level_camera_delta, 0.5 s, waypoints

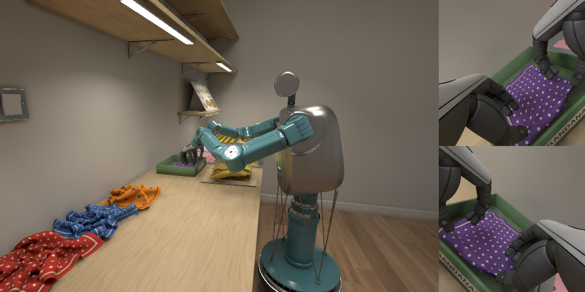R -141 375 1320, -3 98 -19, -100 -2 5, 28, tips 15 25 124, 21 68 125, 4 69 125. L -165 375 1212, 4 98 19, 93 3 -36, 29, tips 15 -25 124, 21 -69 125, 4 -69 125. Base. Camera 1220, 0 22 98, 100 -1 0

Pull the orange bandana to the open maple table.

R515422513504499489503t500498500i500501500m500501500 L510422483493500491502t500502500i500499500m500499500
